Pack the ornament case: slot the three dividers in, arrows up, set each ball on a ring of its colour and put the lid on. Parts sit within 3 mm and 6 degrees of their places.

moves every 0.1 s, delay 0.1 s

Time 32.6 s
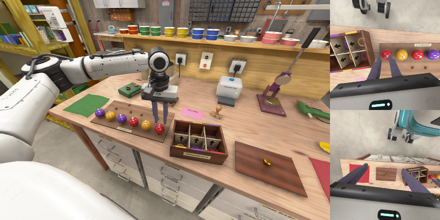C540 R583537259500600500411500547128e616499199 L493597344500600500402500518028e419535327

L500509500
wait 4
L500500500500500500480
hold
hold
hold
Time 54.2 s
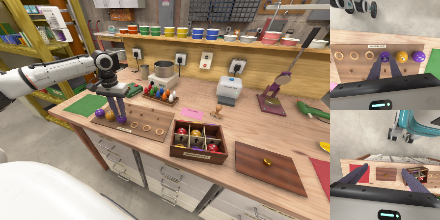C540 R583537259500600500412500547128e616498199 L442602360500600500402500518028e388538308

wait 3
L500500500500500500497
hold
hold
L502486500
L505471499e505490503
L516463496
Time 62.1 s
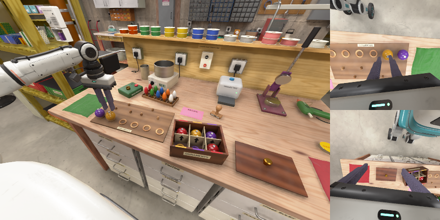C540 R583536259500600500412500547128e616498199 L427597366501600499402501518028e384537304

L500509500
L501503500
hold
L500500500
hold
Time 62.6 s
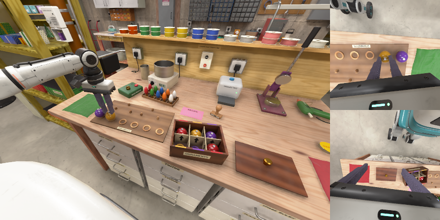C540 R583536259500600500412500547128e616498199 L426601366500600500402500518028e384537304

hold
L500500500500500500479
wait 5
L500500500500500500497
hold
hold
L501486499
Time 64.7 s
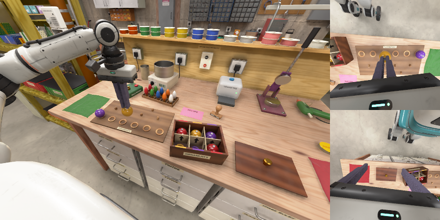C540 R583537259500600500412500547128e616498199 L459580349499600500402499518008e394531313

L548500476
L548500476
L548500477e533490516
L548500476
L548499476
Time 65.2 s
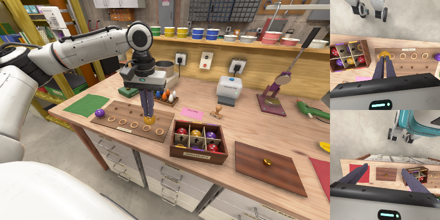C540 R583537259500600500412500547128e616498199 L485580336499600500402499518008e411528323

L548500476
L546501477
L541502479
L535504483
L524507489
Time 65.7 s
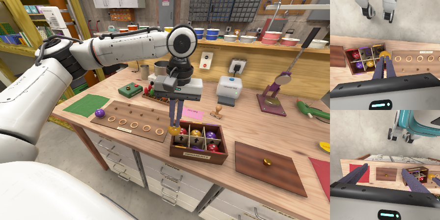C540 R583537259500600500412500547128e616498199 L509580324499600500402499518008e434525329

L514508493e512498500
L506506497e504499500
hold
hold
hold
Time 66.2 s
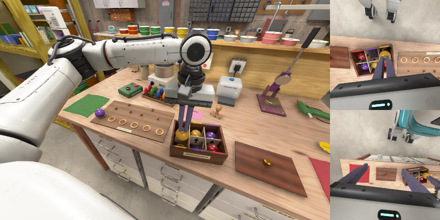C540 R583537259500600500411500547128e616498199 L515583321500600500402500518008e441525330

hold
L500516500
L499532500
L499537500
L500533500
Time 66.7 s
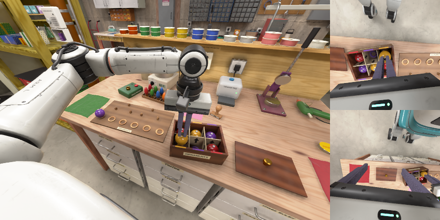C540 R583537259500600500412500547128e616498198 L515592321500600500402500518008e440528330

L500524500
L500515500
L500507500
hold
hold
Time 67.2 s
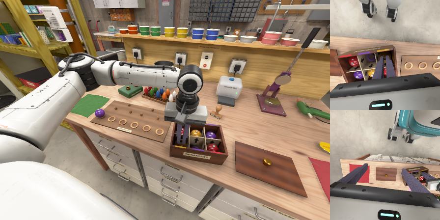C540 R583537259500600500412500547128e616498198 L515602321500600500402500518008e440534331

L500500500
L500500500500500500505
hold
hold
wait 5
L496483502500500500515
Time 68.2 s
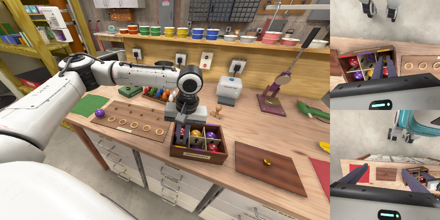C540 R583537259500600500412500547128e616498199 L515602321500600500402500518013e440534331

L490468505e489483498
L474470512e473484496
L459482519
L451492524
L450498524
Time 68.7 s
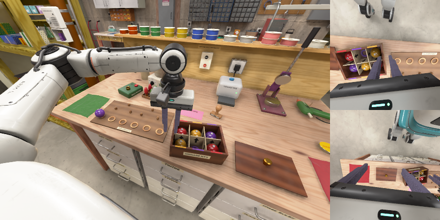C540 R583537259500600500412500547128e616498199 L501590328500600500402500518028e429529329

L450500523
L450500524
L450501524
L450501524e463502479
L450500524
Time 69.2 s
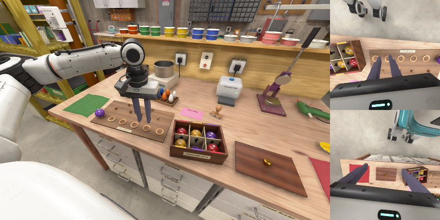C540 R583537259500600500412500547128e616498198 L474590341501600500402501518028e404533321

L451499524
L451500523
L450500524
L450500524
L450500524
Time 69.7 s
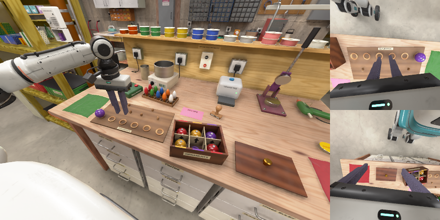C540 R583537259500600500412500547128e616498198 L447590354501600499402501518028e389535309

L450501524
L450502523
L451506523
L453510523
L461516519
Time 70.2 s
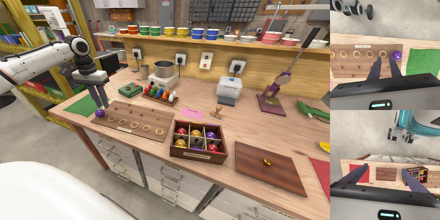C540 R583537259500600500412500547128e616498199 L420592367501600499402501518028e383537303

L471522514
L484522508
L495518503
L500510501
hold
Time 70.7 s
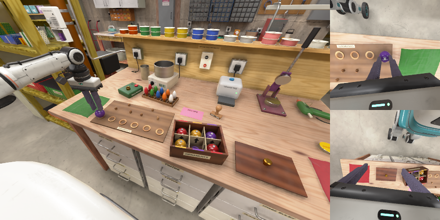C540 R583537259500600500412500547128e616498198 L409602371500600499402500518028e382538302

hold
hold
hold
L500500500500500500479
hold
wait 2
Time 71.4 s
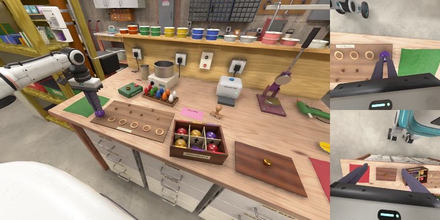C540 R583537259500600500412500547128e616498199 L409602372500600500402500518009e382538302

hold
hold
L500500500500500500497
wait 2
R503514512500500500460 L501486499
R507528524500500500460 L504472498
R509537531500500500460 L515463494
R510540534500500500460 L526462489e505492504
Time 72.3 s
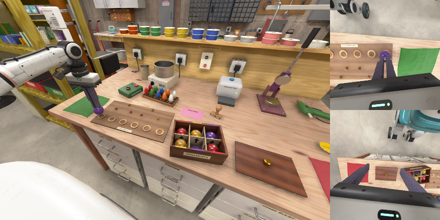C540 R585545266500600500412500547105e617500202 L410594371500600500402500518008e382538302

R510542535500500500460 L536469485e506492506
R510542536501500500464 L542478482e507493507
R510541536 L546486480
R510541535e499511525 L548491479
R509542535e498511525 L548496478
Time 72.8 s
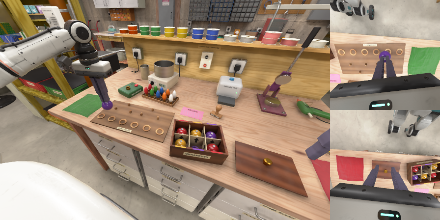C540 R590567285500600499411500546046e618506215 L432580362500600501402499518008e385534305

R509544534e497514526 L548499479
R509546531 L548500479
R508546527 L549500479
R506543521 L549499479
R504538515 L549500479
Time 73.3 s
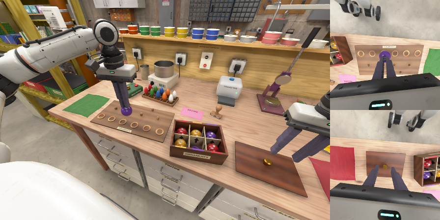C540 R594592301500600499411500546046e616515229 L458580350499600500402499518008e394531313

R502529508e499510508 L548500479
R501520503 L548500479
R501510501 L548500478e533491516
L549500478
L549499479
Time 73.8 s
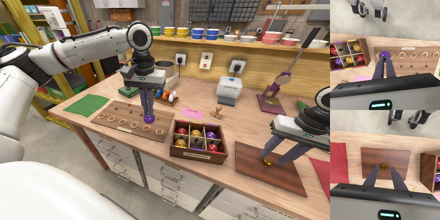C540 R595604304500600500411500546046e616521234 L485580338499600500402499518008e411528323

L548500479
L548500479
L548500480e544492506
L548500480
L547500480
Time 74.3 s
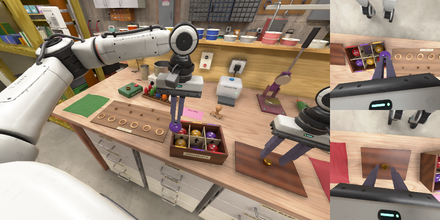C540 R595603304500600500411500546046e616521233 L511580327499600500402499518008e435524329

L542502481
L535504485
L523507490
L513508494
L506506498
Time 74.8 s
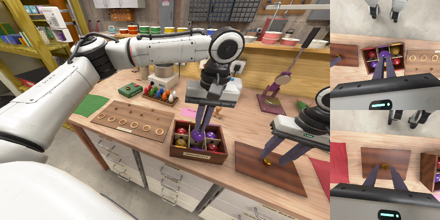C540 R595603304500600500411500546046e616521234 L529582319499600500402499518008e455523329

hold
L500500500
hold
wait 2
R500511500 L499516500
R500521500 L499532500e499512502
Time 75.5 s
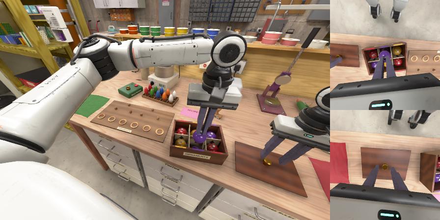C540 R595603304500600500411500546046e616521233 L531583319500600500402500518008e457524328

R500522500 L500537501
R500515500 L501533500
R500508500 L500525499
L500516499
L500507500
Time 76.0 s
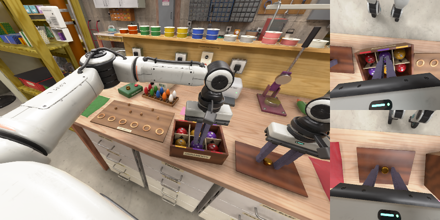C540 R595612304500600500411500546046e616525235 L530599318500600500402500518008e456531330

L500502500
hold
hold
R500500500500500500460 L500500500500500500505
R500500500500500500460
R500500500500500500460
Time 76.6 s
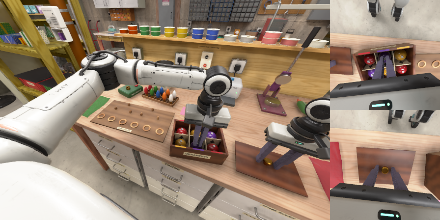C540 R595612304500600500411500546042e616525235 L530601318500600500402500518008e456532330

R500500500500500500469
hold
hold
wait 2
R500485500 L498479502500500500515
R500469500e499484496 L494460504
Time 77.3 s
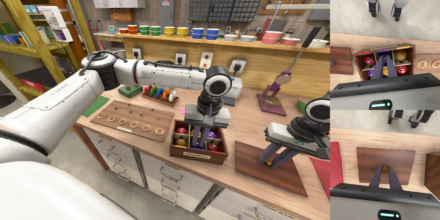C540 R595611304500600500411500546025e616525235 L530600318500600500402500518013e456532330

R498455501500499500500e497478496 L481458509
R494451502500497500500e495479498 L467468516
R481457507500496500500e490481506 L458480522
R467468512500496500500 L454489525
R456482515500496499500 L452494525
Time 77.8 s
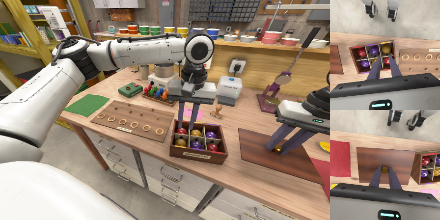C540 R590589306500600500410500543025e614516234 L515583327500600500402500518028e443525330

R451494517500495500500 L452495525e455501494
R449499518500495500500 L452496525e456500491
R449500518500496500500 L452496525
R449500517500496500500e470498528 L452495525
R450500517500495501500e468499527 L453495525
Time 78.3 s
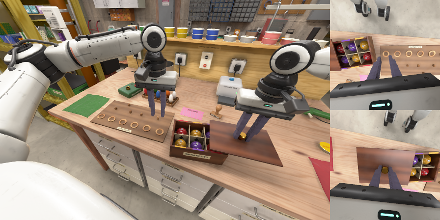C540 R563586316501600500406501535025e601512249 L489581340501600500402501518028e418527326

R450500518501495501500e466500526 L458496523
R451501518501496500500e465502524 L465496519
R456502515501496500500e467504521 L474497514
R464505512500496500500e472507516 L483498509
R476508508e480507511 L492499504
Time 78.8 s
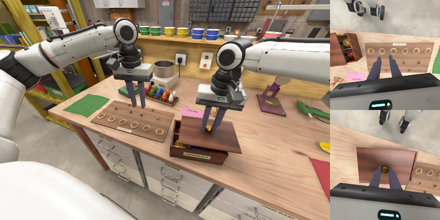C540 R537588324501600500404501527025e582513263 L470579351500600499402501518028e404529320

R487509505e489505506
R495506503501500501500 L500500500
hold
hold
hold
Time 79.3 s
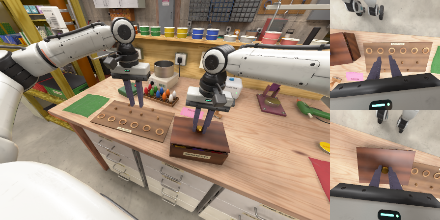C540 R532591326500600500403500526025e576516266 L469578351500600500402500518028e403529319

hold
R500502499
R500506499
R501507500
R501506500
R500505500
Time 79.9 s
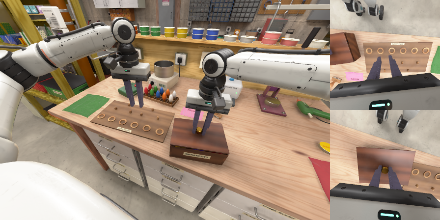C540 R532593326500600500403500526025e577517266 L469578351500600500402500518028e403529319

R500504500
R500503500
R500504500
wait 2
R500502500500500500519
R500500500
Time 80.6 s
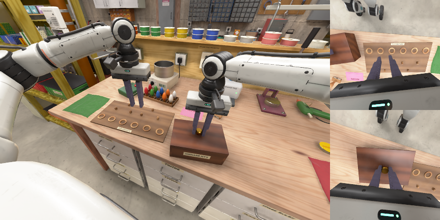C540 R532594327500600500403500526025e577518267 L469578351500600500402500518028e403529319

hold
hold
hold
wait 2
R500484500
R501469498
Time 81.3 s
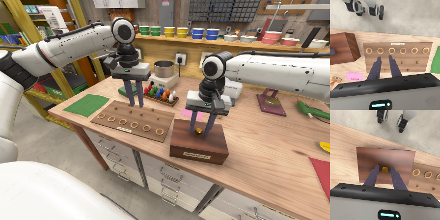C540 R532594326500600500403500526044e577518267 L469578351500600500402500518028e403529319

R507463491e505477490
R512466483e513477485
R516475479
R517485478
R514493482
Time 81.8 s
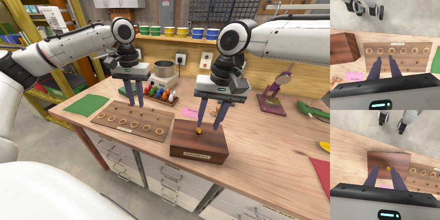C540 R537578320500600501403500526044e583508260 L469578351500600500402500518028e403529319

R509496487
R504498493
hold
hold
hold
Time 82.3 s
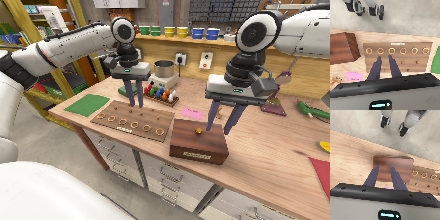C540 R541575314500600500403500526044e589506256 L469578351500600500402500518028e403529319

hold
hold
hold
hold
hold
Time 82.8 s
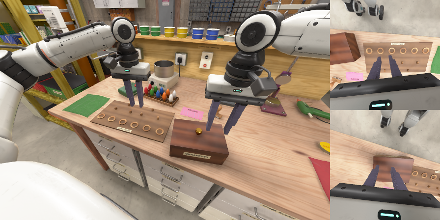C540 R541575314500600500403500526044e588506256 L469578351500600500402500518028e403529319

hold
hold
hold
hold
hold
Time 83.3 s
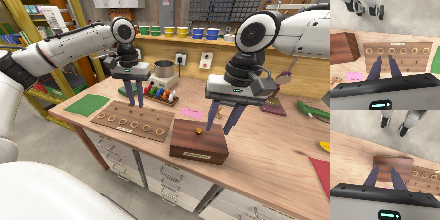C540 R541575314500600500403500526044e588506256 L469578351500600500402500518028e403529319

done
